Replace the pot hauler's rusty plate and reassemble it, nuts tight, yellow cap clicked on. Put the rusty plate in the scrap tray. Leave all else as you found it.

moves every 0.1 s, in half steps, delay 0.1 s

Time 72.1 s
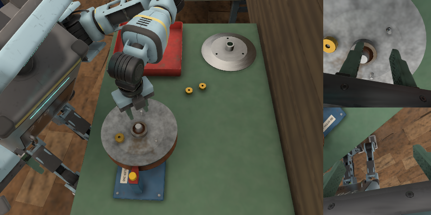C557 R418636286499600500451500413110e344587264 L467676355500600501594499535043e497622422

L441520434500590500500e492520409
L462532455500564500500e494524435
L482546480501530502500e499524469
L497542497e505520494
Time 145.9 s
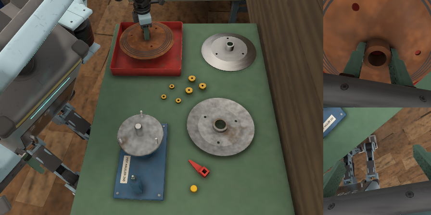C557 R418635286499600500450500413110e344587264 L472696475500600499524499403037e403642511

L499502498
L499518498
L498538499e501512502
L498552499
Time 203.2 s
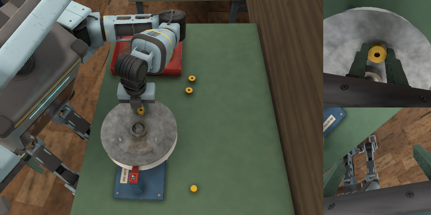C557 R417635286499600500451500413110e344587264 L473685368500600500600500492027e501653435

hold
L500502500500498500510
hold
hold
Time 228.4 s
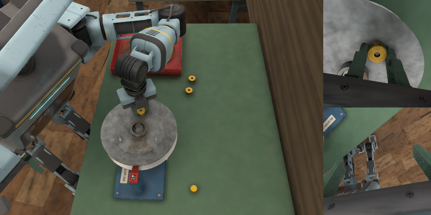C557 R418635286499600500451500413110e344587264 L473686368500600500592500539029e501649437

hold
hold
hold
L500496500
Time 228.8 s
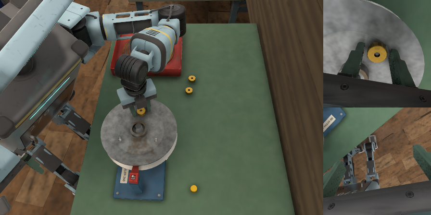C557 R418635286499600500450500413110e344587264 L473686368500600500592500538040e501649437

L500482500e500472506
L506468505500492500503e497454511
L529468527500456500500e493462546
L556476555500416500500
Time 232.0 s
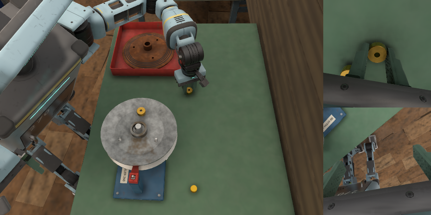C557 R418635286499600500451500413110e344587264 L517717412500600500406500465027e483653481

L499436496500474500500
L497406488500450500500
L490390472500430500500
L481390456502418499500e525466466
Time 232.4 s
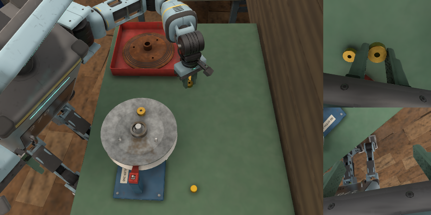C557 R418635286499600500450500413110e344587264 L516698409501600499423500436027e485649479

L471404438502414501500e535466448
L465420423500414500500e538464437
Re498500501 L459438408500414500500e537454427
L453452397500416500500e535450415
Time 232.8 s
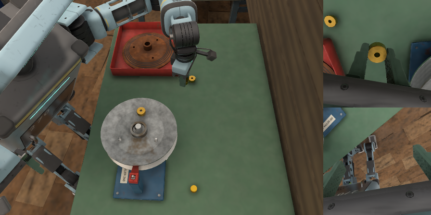C557 R418635286499600500450500413110e344587264 L508680393501600500477500403027e492641466

L452468391500420500500e533462407
L449482388498426501500e528470396
L449490388498430501500e521474394
L449496388500432500500e514474390
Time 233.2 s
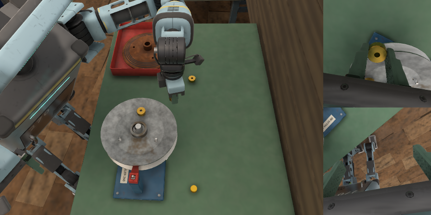C557 R418636286499600500450500413110e344587264 L497675369500600500532500405027e499633444

L450496387499432498500
L449498390498436499500
L456500407498446501500
L467500430498458501500
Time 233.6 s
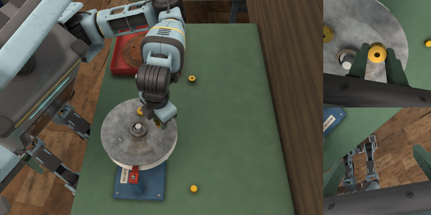C557 R417636286499600500450500413110e344587264 L487675345500600500571500430027e499629420

L483500463498476501500
L495498489
hold
L500500500500500500500
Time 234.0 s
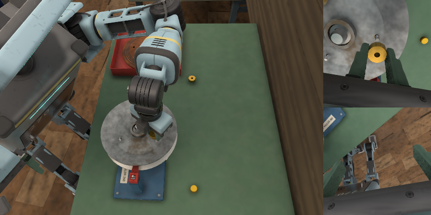C557 R418635286499600500451500413110e344587264 L485675340500600500578500437027e498628416

L500502500
L503518503
L504538507
L504546507
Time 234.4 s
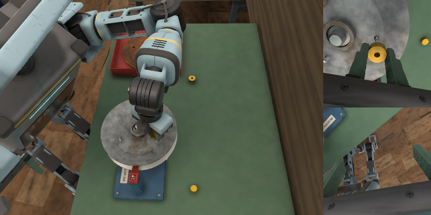C557 R417635286499600500450500413110e344587264 L485679341500600500578500438027e499630416

L501542502
L500526500
hold
L500504500
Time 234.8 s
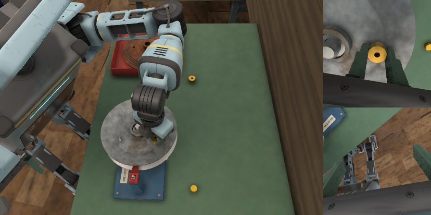C557 R417635286499600500450500413110e344587264 L486684341500600500578500438027e499633417

hold
L500504500500506500500
L500504500500542500500
L500504500500586500500
L500504500500608500500e501510498
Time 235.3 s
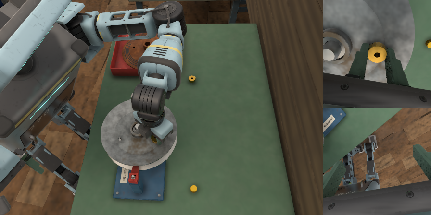C557 R417635286499600500451500413110e344587264 L486684341500600500563500422027e499634417

L500504500500614500500
L500504500500614500500
L500504500500614500500
L500504500500614500500
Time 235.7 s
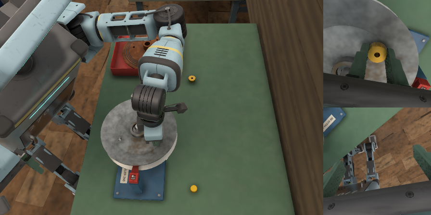C557 R417635286499600500450500413110e344587264 L486684341500600499485499401027e500637417

L500504500500616500500e501508496
L500504500500616500500
L500504500500614500500
L500504500500614500500
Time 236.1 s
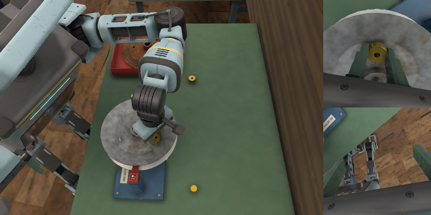C557 R417636286499600500450500413110e344588264 L486684341500600499416499446027e500639416

L500504500500614500500e500504500
L499504498500614500500
L499504498500614500500
L499504498500614500500
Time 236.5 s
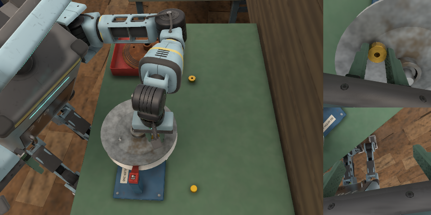C557 R417635286499600500451500413110e344587264 L486684341500600499404500527027e500640416

L499504498500614500500
L499504498500614500500
L499504498500614500500
L499502498500614500500
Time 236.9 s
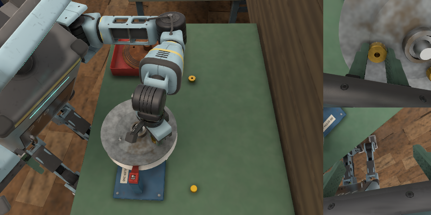C557 R417635286499600500451500413110e344587264 L486685341500600500457500590027e500642416

L499502498500614500500e501500502
L499502498500614500500
L499502498500614500500
L499502498500614500500
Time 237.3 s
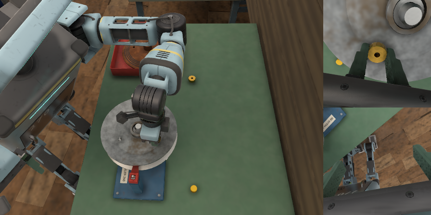C557 R417635286499600500450500413110e344587264 L486685341500600500539500592027e500643415

L499502498500614500500
L499502498500614500500
L499502498500608500500
L499502498500570500500
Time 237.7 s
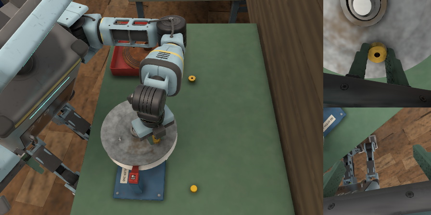C557 R417635286499600500450500413110e344587264 L486685341500600500595500532027e500645415

L499502498500528500500
hold
hold
L499502498500500500510
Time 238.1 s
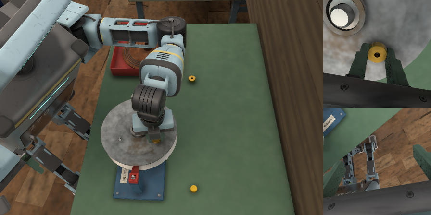C557 R417635286499600500451500413110e344587264 L486685341500600500599500511027e500645415

hold
hold
hold
L501500502500494500500
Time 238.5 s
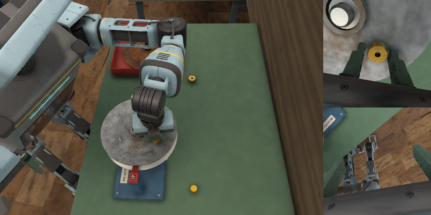C557 R417635286499600500450500413110e344587264 L486685341500600500599500511037e500645415

L500500500500458500500
L500500500500414500500e501490502
L500500500500392500500
L500498500498388501500
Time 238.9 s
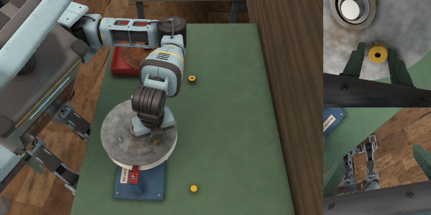C557 R418636286499600500450500413110e344588264 L486685341500600500580500560037e500644415

L500498500498388501500
L500500500500386500500
L500502500500386500500e499486502
L500500500500388500500
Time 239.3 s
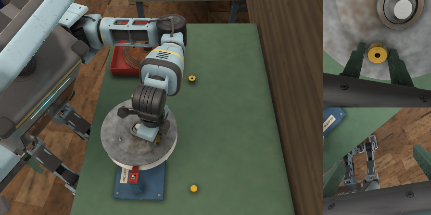C557 R418635286499600500451500413110e344587264 L486685341500600499519501598037e500643416

L500500500500388500500
L498504501500386500500
L500500500500386500500
L500498500500388500500
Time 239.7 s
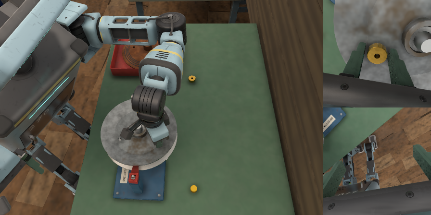C557 R418636286499600500450500413110e344587264 L486685341500600500439500579037e500642416

L500500500500388500500e499486504
Re500506500 L500500500500388500500
L500500500500388500500
L500502500500386500500e499488504
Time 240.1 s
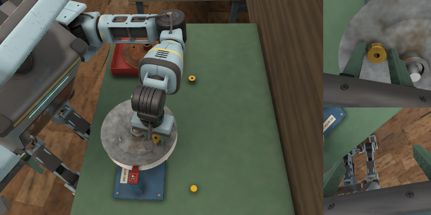C557 R417636286499600500450500413110e344588264 L485685341500600500400500507037e500641416

Re500498500 L502496499498386499500
L501500502499388498500
L499504502500388500500
L499496498500388500500e500480500
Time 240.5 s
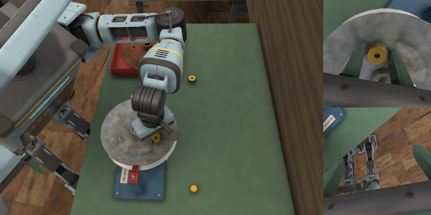C557 R418636286499600500450500413110e344587264 L486685341501600500429500430037e500638416

L500500500501386502500
L500500500500386500500
L500500500500388500500
L500500500500388500500
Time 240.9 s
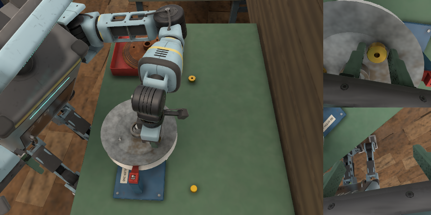C557 R417635286499600500450500413110e344587264 L485685341500600500505500400037e500635416

L500500500500388500500
L500500500500392500463e498486499
L500500500500430500500
L500500500500472500500
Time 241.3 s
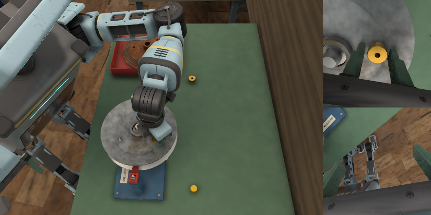C557 R417635286499600500451500413110e344586264 L486685341500600500575500434029e499633417

hold
L501502502500506500500
L500502500500544500500
L500502500500588500500
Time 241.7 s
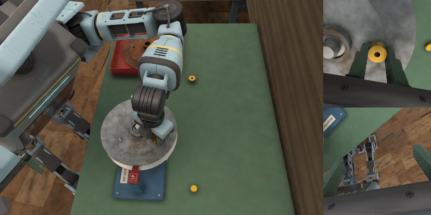C557 R417636286499600500450500413110e344586264 L485685341500600500575500434027e499633417

L500502500500610500500
L500502500500614500500
L500502500500614500500
L500502500500614500500e502506499
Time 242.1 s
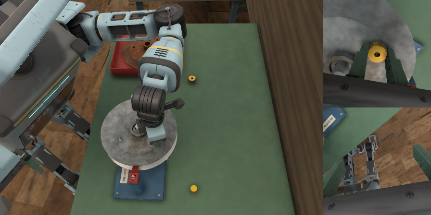C557 R417635286499600500451500413110e344586264 L485685341500600500505500400027e500636416

L500502500500614500500
L500502500500612500500
L500502500500612500500
L499502498500614500500
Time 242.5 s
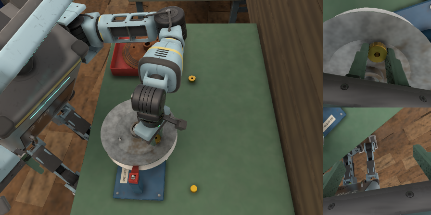C557 R418635286499600500450500413110e344587264 L486685341500600500429500430027e500638416

L499502498500614500500
L499502498500612500500e500502500
L499502498500612500500
L499502498500614500500
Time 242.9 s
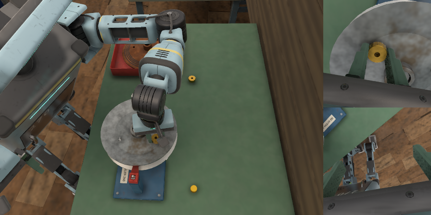C557 R418635286499600500451500413110e344587264 L486685341500600500400500507027e500640416

L499500498500614500500
L499500498500614500500
L498500499500614500500
L498500499500612500500
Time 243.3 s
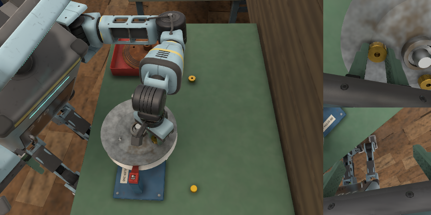C557 R418635286499600500451500413110e344587264 L486685341500600500439500579027e500642416

L498500499500612500500
L498500499500614500500
L498500499500614500500e500498500
L498500499500614500500
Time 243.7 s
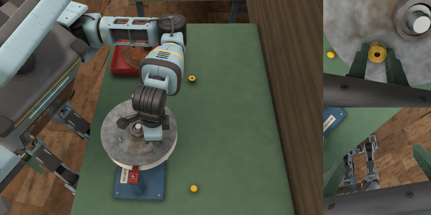C557 R418635286499600500450500413110e344587264 L486685341500600500519500598027e500643416

L498500499500612500500
L498500499500612500500
L498500501500614500500
L498500501500608500500
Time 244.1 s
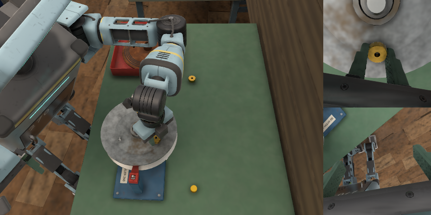C557 R418635286499600500450500413110e344587264 L486685341500600500586500551027e500645415

L498500501500570500500
L498500501500528500500
hold
hold
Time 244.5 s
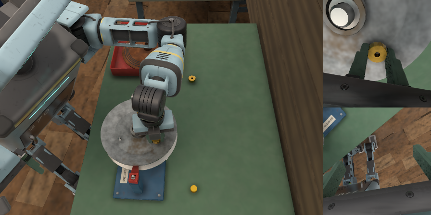C557 R418635286499600500450500413110e344587264 L486685341500600500599500511027e500645415

L498500501500500500510
hold
hold
L500498500500498500500
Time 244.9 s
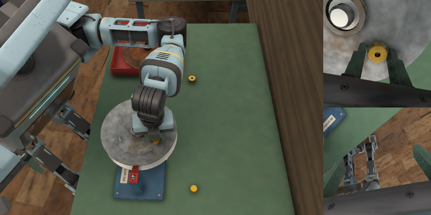C557 R417635286499600500451500413110e344587264 L485685341500600500599500510037e500645415

L502500499500494500500
L502500499500456500500
L500500500500414500500
L500500500500392500500e501490502
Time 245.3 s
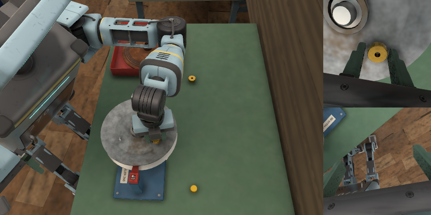C557 R418635286499600500451500413110e344587264 L486685341500600500595500533037e500645415

L500500500500388500500
L500498500500388500500
L500498500500388500500
L500502500500386500500
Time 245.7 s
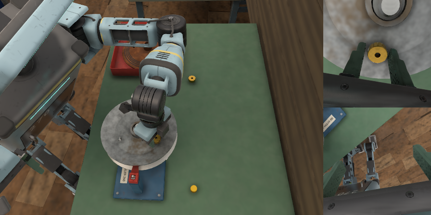C557 R417635286499600500450500413110e344587264 L486685341500600500539500592037e500644415

L500500500500386500500e500488506
L500500500498388501500
L500500500498388499500
L500504500500386500500
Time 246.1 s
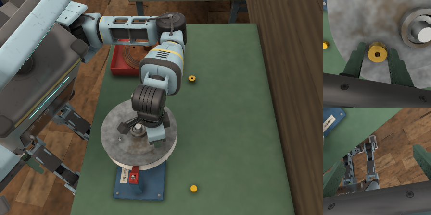C557 R417635286499600500451500413110e344587264 L486685341500600499457501590037e500642416

L500500500500386500500
L500500500500388500500e499490498
L500498500500388500500
L500498500500388500500
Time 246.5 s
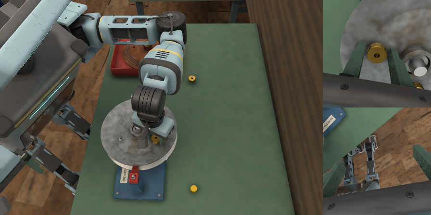C557 R418636286499600500450500413110e344588264 L486685341500600500404500528037e500641416

L500498500500388500500
L500502500500386500500e498486501
L500500500500386500500
L500500500500388500500
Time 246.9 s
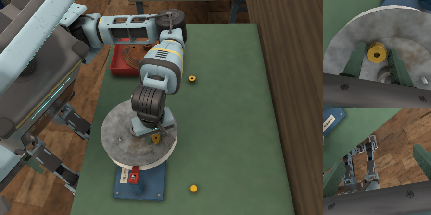C557 R418635286499600500451500413110e344587264 L486685341500600500416500446037e500638416

L500502500500388500500
L502498499499386498500
L500500500499386498500e501486502
L500500500500388500500
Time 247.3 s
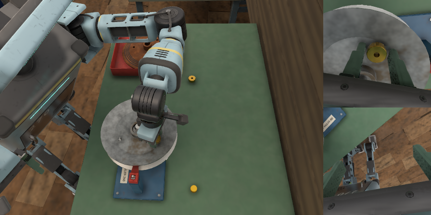C557 R418635286499600500451500413110e344587264 L486685341500600500484500401037e500636416

L501500502500388500500
Re500502500 L500502500500388500500e499486502
L500500500500392500463
L500498500500430500500
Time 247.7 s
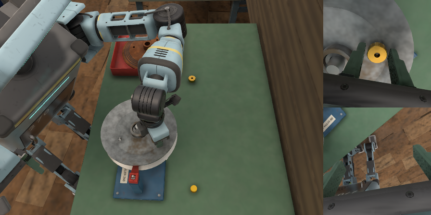C557 R418636286499600500450500413110e344587264 L486685341500600500563500422036e499633416

L500500500500474500500
hold
L500500500500504500500
L500500500500542500500
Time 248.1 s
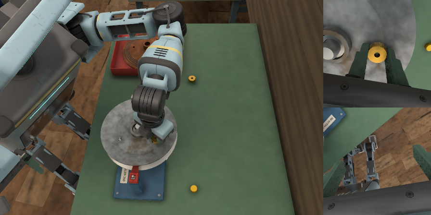C557 R417635286499600500450500413110e344587264 L486685341500600500578500437027e499633417

L500500500500586500500
L500500500500608500500
L500500500500612500500
L500500500500614500500
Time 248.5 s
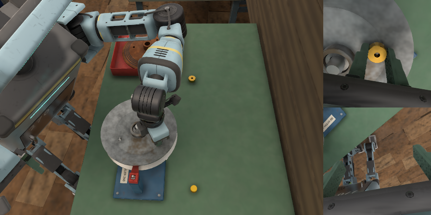C557 R418635286499600500450500413110e344587264 L486685341500600500526500403027e500636416

L500500500500614500500e502504499
L500500500500612500500
L500500500500612500500
L500500500500614500500
